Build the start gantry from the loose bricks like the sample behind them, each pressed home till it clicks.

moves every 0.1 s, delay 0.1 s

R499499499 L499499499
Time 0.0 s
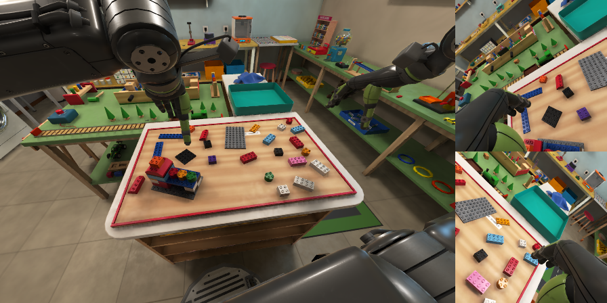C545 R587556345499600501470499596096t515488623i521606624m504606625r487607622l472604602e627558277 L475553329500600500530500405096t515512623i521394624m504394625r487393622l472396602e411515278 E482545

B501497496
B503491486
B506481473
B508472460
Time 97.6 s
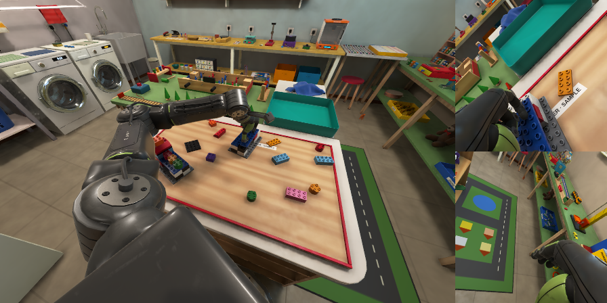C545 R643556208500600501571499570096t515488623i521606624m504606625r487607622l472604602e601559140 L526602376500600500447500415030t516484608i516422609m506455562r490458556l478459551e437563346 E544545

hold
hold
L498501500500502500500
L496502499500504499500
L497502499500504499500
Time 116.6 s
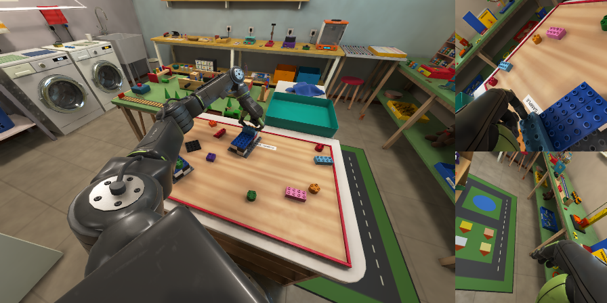C545 R643556208500600501571499570096t515488623i521606624m504606625r487607622l472604602e601559141 L528601389499600501418498558031t515485608i516422607m506455563r490458556l478458551e463564352 E544545

L496521500498501501500i499496504
hold
Lt500503504i499495504
Lt500503505i499494504
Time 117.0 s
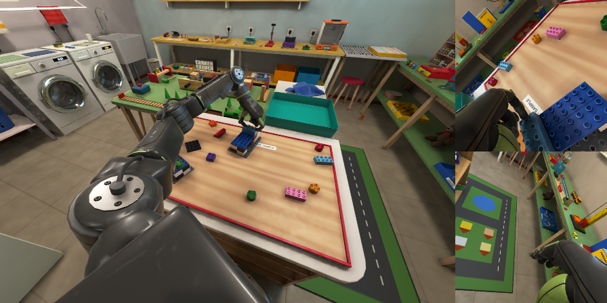C545 R643556208501600501571499570096t515488623i521606624m504606625r487607622l472604602e601559141 L528601389499600501418499558031t515485608i516422608m506455563r490458556l478458551e463564352 E544545

Lt500504505
L497519501i498493505
L498510501499501501500t501505505
L499499501499501500500
L499491501i499493504
L503484499499499500500i500497501
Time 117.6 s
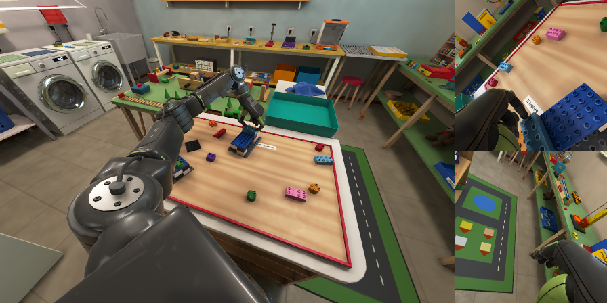C545 R643556208500600501571499570096t515488623i521606624m504606625r487607622l472604602e601559141 L528600389499600501419499558034t515486612i515418612m506455563r490458556l478458551e463563352 E544545

L520478490500495499500t500499498i501502499m500501503r500501502l500501502
L538478480500492500500t500498497i501504498m500502507r500501504l500501503
L552485473500489500500t499498497i500503498m500502507l501502506e518496501
L560493471501488500500m500501507r500501506l500501504
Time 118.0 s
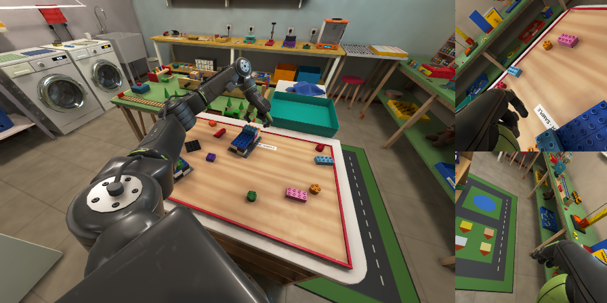C545 R643556207500600501571499570096t515488623i521606624m504606625r487607622l472604602e601559140 L537593384499600500415499553036t516488611i515417612m506456566r490459558l478459552e466562351 E544545

L562498470500487499500i500501499m500500505
L562500470500487499500r500500504l500500502
L561503470500487499500r500500502
L561505470500487499500r500500502e538500492
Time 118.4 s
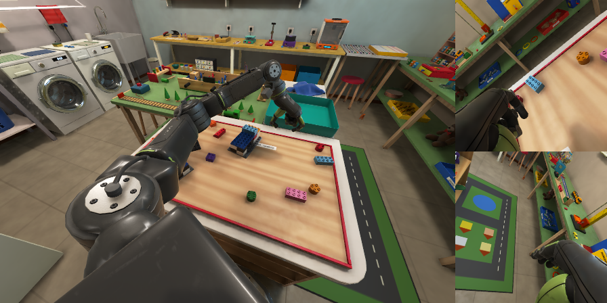C545 R643556207500600501571499570096t515488623i521606624m504606625r487607622l472604602e601559140 L563591371499600500407499536034t515487610i515420611m506457573r490460564l478460557e478562350 E544545

L557508472501488499500m500500501l500500501e537499490
L553511474501489499500e538499488
L544515479500490499500
L534519484500492499500l501501501
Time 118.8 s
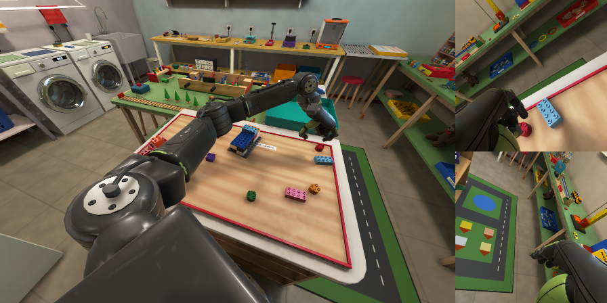C545 R643556207500600501571499570096t515488623i521606624m504606625r487607622l472604602e601559140 L588595359499600500402499519034t515487610i515420610m506457574r490460566l478460558e495561346 E544545

L522521489500494499500
L512521494501496500500
L505516498501498500500
L501510499
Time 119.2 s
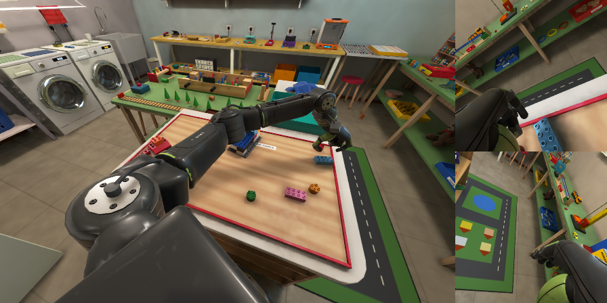C545 R643556208500600501571499570096t515488623i521606624m504606625r487607622l472604602e600559140 L599604354499600500400499510034t515487610i515420610m506457574r490460566l479461559e503564342 E544545

L499504500
L498501500
hold
hold
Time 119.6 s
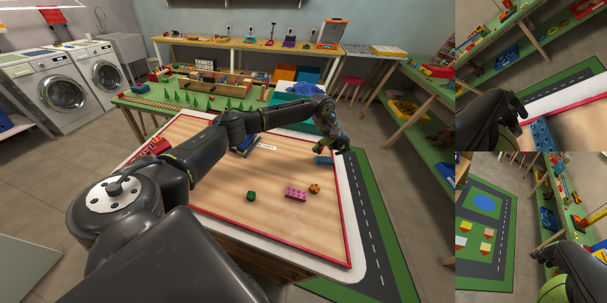C545 R643556208500600501571499570096t515488623i521606624m504606625r487607622l472604602e601559140 L600607353499600501400499509034t515487610i515420610m506457574r490460566l479461559e504566341 E544545

L499502501
L500506501500499499500
L500511500
L499513500
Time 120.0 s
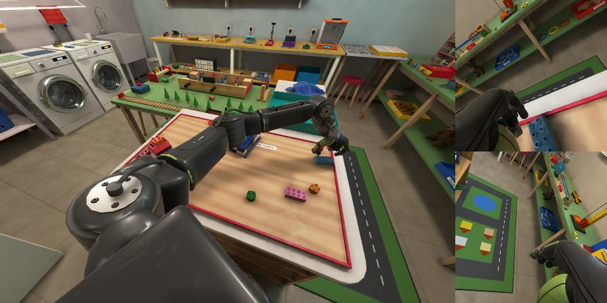C545 R643556208500600501571499570096t515488623i521606624m504606625r487607622l472604602e601559140 L600609353500600501400500509034t515487610i515420610m506457574r490460566l479461559e504567341 E544545

L499512500
L498508500
L498504500
hold
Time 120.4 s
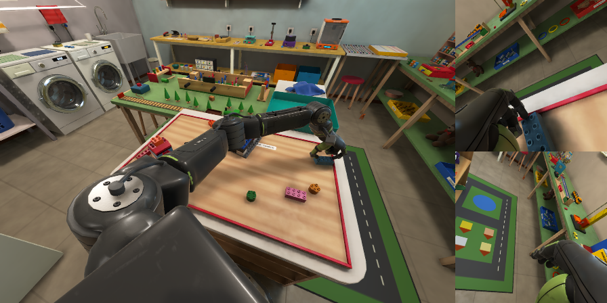C545 R643556208500600501571499570096t515488623i521606624m504606625r487607622l472604602e601559140 L600613353500600501400500509033t515487609i515420610m506457574r490460566l479461559e504569341 E544545

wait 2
Lt501496497i501505497
hold
Lt501495498i500500499
L499499500t500499500i500502500
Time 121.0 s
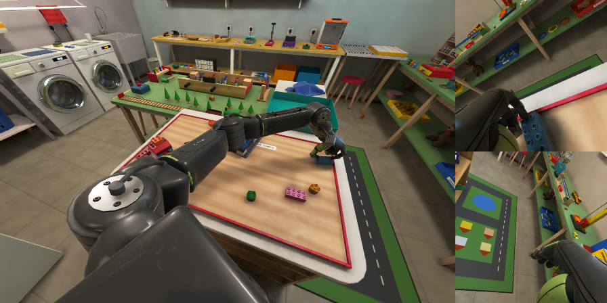C545 R643556208500600501571499570096t515488623i521606624m504606625r487607622l472604602e601559140 L600614354500600501400500509031t516485608i516421608m506457574r490460566l479461559e504570340 E544545

Lt500496500i501505500m500500498r500499498l500500499
Lt500494500i501508499m500500497r500500497l500500497
Lt500493499m500500497l501500497
Lt500493499i501507498m500500497r500500497
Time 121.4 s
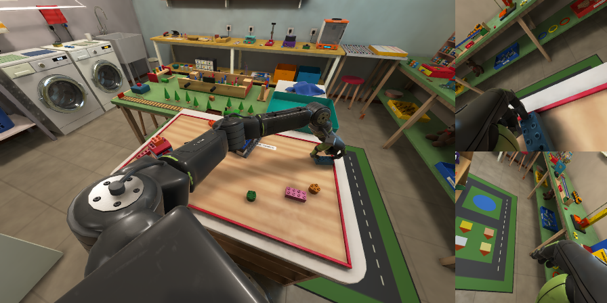C545 R643556208500600501571499570096t515488623i521606624m504606625r487607622l472604602e601559140 L600614353500600501400500509029t516484608i516422609m506457573r490460564l479461558e504570340 E544545

L498496501m500500497r500500497l501499498
L497489501500501500500m500500497l500500498
L490480506500503500500m500500497r500500497l500500498
L476473514500505500500m500500497l500500498
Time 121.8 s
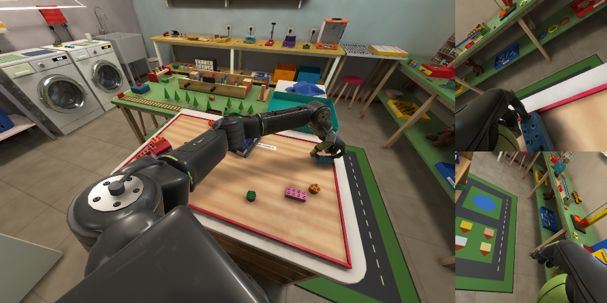C545 R643556208500600501571499570096t515488623i521606624m504606625r487607622l472604602e600559140 L600612354500600501400500509029t516484608i516422609m506457569r491460561l479461555e503569341 E544545

L463471522500507500500m500500497r499500497l500499498
L455473527500509500500e471488515
L452477529499511500500m500500497r500499498l500499498e469489512
L450480530499511500500
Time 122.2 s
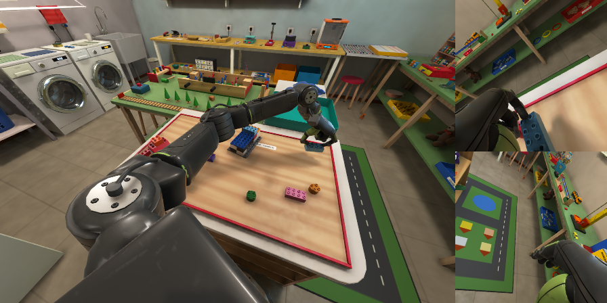C545 R643556208500600501571499570096t515488623i521606624m504606625r487607622l472604602e601559140 L586601362500600501402500519029t516484608i516422609m506457565r490460558l479460553e493565346 E544545

L450481531500510500500
L449482531500510501500m500499499r499499499l500499499
L449484531499511501500
L449486531499511500500
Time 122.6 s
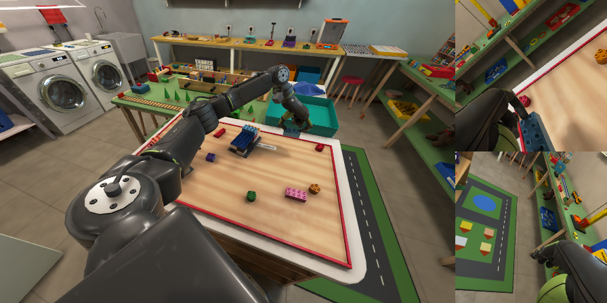C545 R643556207500600501571499570096t515488623i521606624m504606625r487607622l472604602e601559140 L565593376500600501406500534030t516484608i516422609m506456563r490459557l478459551e481561350 E544545

L450490531500510500500m500499500r500498499
L452493529500510501500
L457499525500509501500
L464507521500507500500
